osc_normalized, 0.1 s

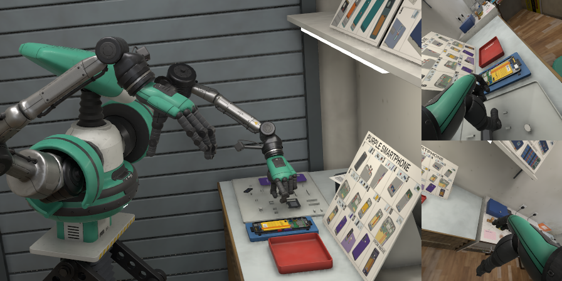R 415 -413 1301, 0 0 -100, 100 0 0, 96, tips 15 -12 123, 21 106 124, 4 106 125, -13 107 122, -28 104 102. L 458 344 901, 1 -3 -100, -50 87 -3, 26, tips 16 -19 107, 16 -76 107, 6 -44 74, -10 -40 66, -22 -40 60. Base. Camera 797 -1554 1650, -26 93 -27, 96 25 -9

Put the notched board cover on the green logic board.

[0.000, 0.000, 0.000, 0.000, 0.000, 0.000, -1.00, 0.000, 0.000, 0.000, 0.000, 0.000, 0.000, 0.000, 0.000, 0.000, 0.000, 0.000, 0.000, 0.000, 0.000, 0.000, 0.016, 0.043, -0.001, 0.003, -0.012, 0.108, 0.45, 0.000, 0.000, 0.000, 0.000, 0.000, 0.000, 0.000, 0.000, 0.000, 0.000, 0.000, 0.000, 0.000, 0.000, 0.000, 0.000, 0.000, 0.000]
